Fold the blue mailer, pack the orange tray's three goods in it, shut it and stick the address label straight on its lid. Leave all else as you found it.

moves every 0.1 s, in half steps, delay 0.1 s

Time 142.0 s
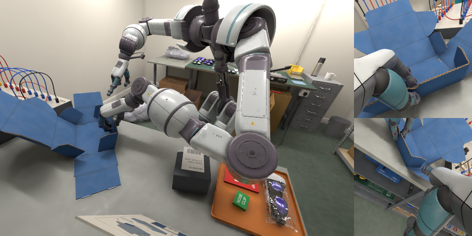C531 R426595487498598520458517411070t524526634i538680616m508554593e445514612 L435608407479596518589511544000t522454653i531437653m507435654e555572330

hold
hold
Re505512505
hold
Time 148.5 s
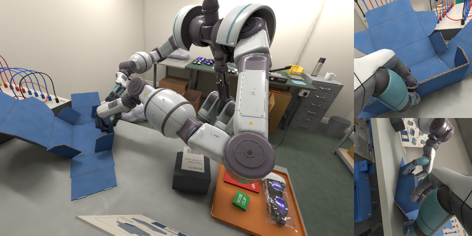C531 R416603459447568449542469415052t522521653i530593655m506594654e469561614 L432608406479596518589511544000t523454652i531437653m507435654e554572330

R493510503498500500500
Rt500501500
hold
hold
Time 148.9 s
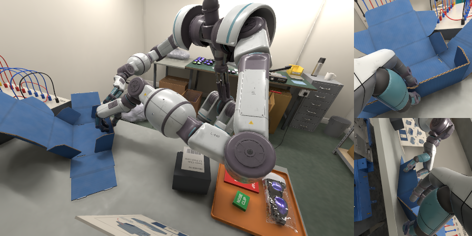C531 R413606460448567447542466416050t521522653i530593655m506594654e468560614 L432608406479596518589511544000t523454652i531437653m507435654e554572330

R476500487t500501500i500499500
R454502474t500504500i500495500m500496500
R447496469t500505500i500494500m500492500
R457488471502500500500t500505500i500494500m500495500
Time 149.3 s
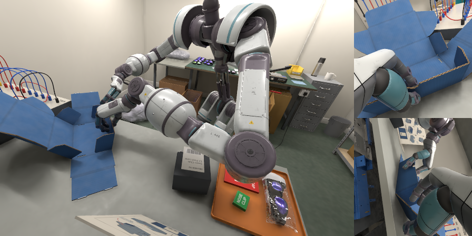C531 R409606457448566447543466416048t522523653i530591655m506593654e466564611 L432608406479596518589511544000t523454652i531437653m507436654e554572330

R480466469505500503500t500505500i500494500m500495500
R503448466509500504500t500504500i500496500m500496500
R521442459511500506500t500504500
R526448452515500507500t500505499i500496499m500499500 L500500498
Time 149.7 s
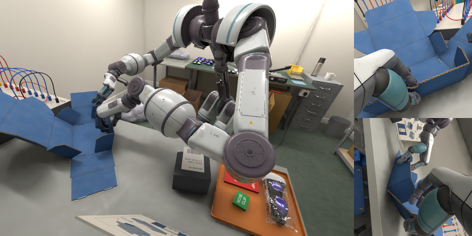C531 R403600450447568449543470415035t522529653i530584655m506585654e461568604 L432608406479596518589511544000t523454652i531437653m507436654e554572330

R530458443520500510500t500510498i500493498m500497499 L496502497503500495500
R529466437524500511500t499502500i500501500m500499500 L495502497506500491500
R530478435524500511500 L493502496507500487500
R527490440522500511500t499497501m500501501 L495502497507500487500
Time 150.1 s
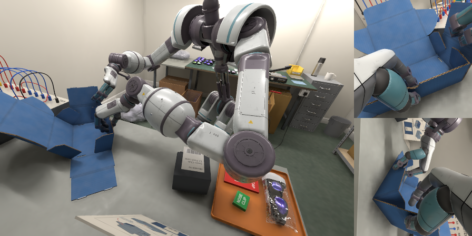C531 R410590438441570460545488411026t522535653i530580654m506582654e452581584 L432608406483596521589506545000t523454652i531437653m507436654e552571330

R511514455515500507500t500498500 L495504497507500487500
R491534472509500504500t500499500 L495504497507498487500
R482542486 L495504497507498487500
R481540494502500500500e509514494 L493506496507500487500
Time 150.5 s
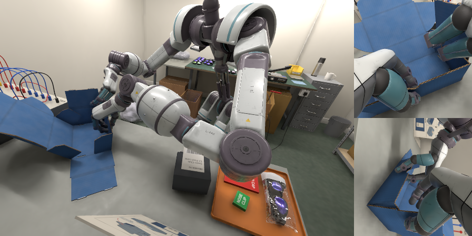C531 R411593430437571468545499411032t521531653i530583655m506583655e449586575 L431608405491597525589497545000t523454652i531438653m507435654e549570330

R484538499t500501500e510512500
R488532500e509508504
R492520500t500502500
hold
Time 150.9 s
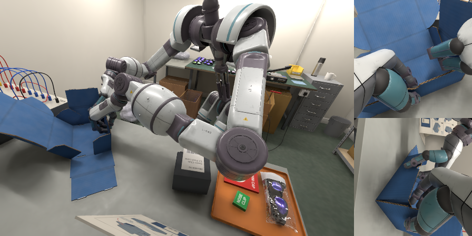C531 R408601429437571468545500411032t521531654i530583655m506583655e451588574 L430608405496596527589491545000t523455652i531438652m507436654e547569330

Rt501503499
hold
Ri500499500m500498499
R498500502t500501500i500495500m500494500
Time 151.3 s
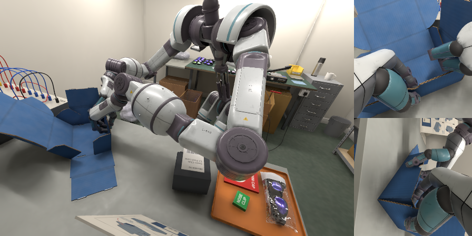C531 R407602429437571468545500411031t521532653i530583655m506583655e451588575 L430608405496596527589491545000t523455652i531438652m507436654e547569330

R497500504t501500500
R497500504t501500500i500495500m500495500
R497500504t500501500i500495500m500494500
R497500505t500501500i500495500m500494500
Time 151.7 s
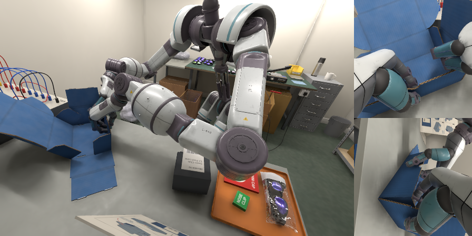C531 R407602430437571468545500411026t522532653i530578655m506577655e451587575 L430608405496596527589491545000t523455652i531438652m507436654e547569330

R497500505i500495500m500495500
R497500505i500495500m500494500
R497500504i500495500m500494500
Ri500495500m500494500
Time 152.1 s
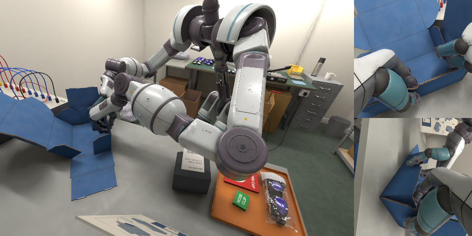C531 R406602431437571468545500411020t522531653i530572655m506571655e451587577 L430608405496596527589491545000t523455652i531438652m507436654e547569330

Rt500508499i500496499m500498499
R498500502t501520495i500490495m500496496
Rt502530491i499483492m500492495
Rt503527490i499480491m501490494
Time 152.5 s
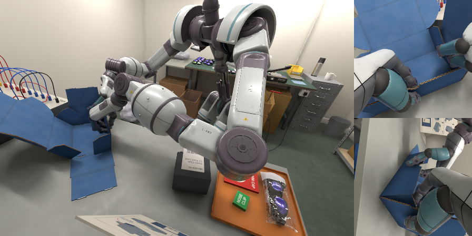C531 R406602431437571468545500411012t522537653i530570655m506568655e451586577 L430608405496596527589491545000t524455652i531438652m507436654e547569330

Rt502518494i499479491m501490496
hold
hold
hold
hold
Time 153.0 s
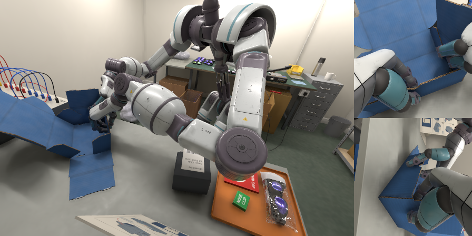C531 R406602431437571468545500411000t522547651i529567654m506565653e451587577 L430608405496596527589491544000t524455652i531438652m507435654e547569330

L500500500500500500500
hold
hold
hold
L500500500500500500500
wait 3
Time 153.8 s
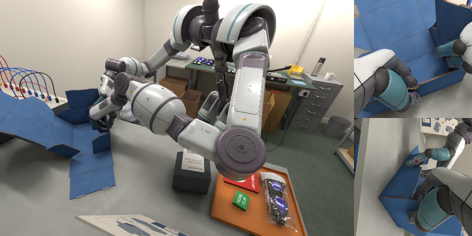C531 R406602431437571468545500411000t522546651i529567653m506564653e451586577 L430608406496596527589492544000t523455652i531438653m507435654e547570330

hold
L500500500
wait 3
Lt503483494i498510496m500505498
Lt501497499i500502499m500501499
Lt500501500i500499500m500499500
hold
Lt500500499i500499500m500499500
Lt500500499i500499500m500499500
Rt502515495 Lt500503500i501496500m500496500
Rt501508497i500486494m500494497 Lt499508501i500488501m500489500
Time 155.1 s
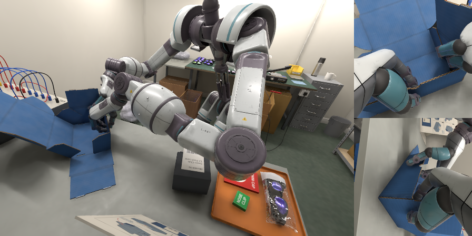C531 R406602432437571468545500411000t522546651i529566653m507564653e451586577 L430608406496596527589491544004t523458652i532434653m507433654e547570330

Ri500487495 Lt498511501i499485501m500486500
Lt499512500i498484501m499485500
Rt502513497i499486495m500493498 Lt499507500m499491501
Lt500502500
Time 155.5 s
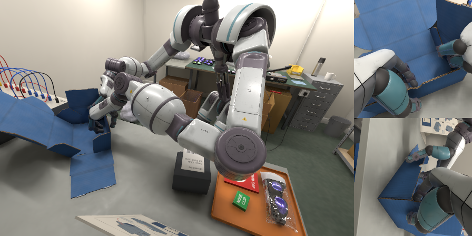C531 R406602432437571468545500411000t522544651i530565653m506563653e451586577 L430608406496596527589491544031t522469653i530418654m506417654e547570330

hold
Rt502515496i499486495 Lt500499500
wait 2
L500492500
L502472498500500498500
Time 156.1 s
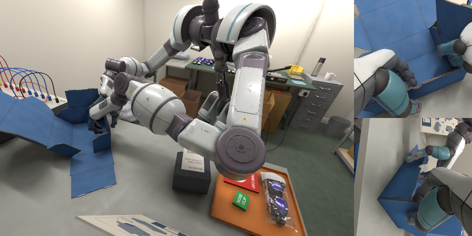C531 R406602432437571468545500411000t521543652i529564654m506562654e451586577 L430608406496596527589491544034t522470653i530415654m506415655e547570330

R500502500 L503452496
R500504500 L500440500500500498500
R500508500 L500436500
R500512500t503519493i500484492m501493496 L499440494504500499500e493472486
